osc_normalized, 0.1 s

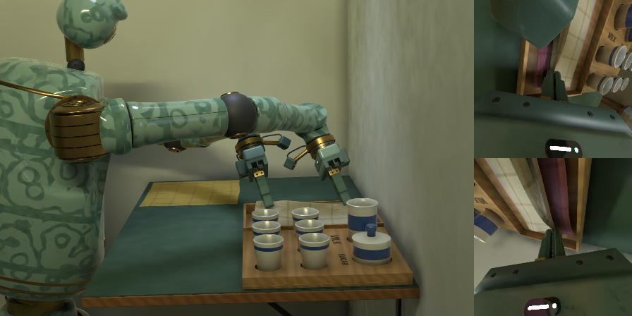R 698 -149 45, 17 -55 -82, 28 83 -49, 2. L 528 -98 46, 10 -54 -84, -29 -82 49, 2. Base. Camera 27 -1489 467, 29 93 -21, 95 -30 -4

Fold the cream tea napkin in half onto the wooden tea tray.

[0.001, 0.002, -0.010, 0.000, 0.000, 0.000, 1.00, 0.003, 0.006, -0.009, 0.000, 0.000, 0.000, 0.99, 0.000, 0.000, 0.000]
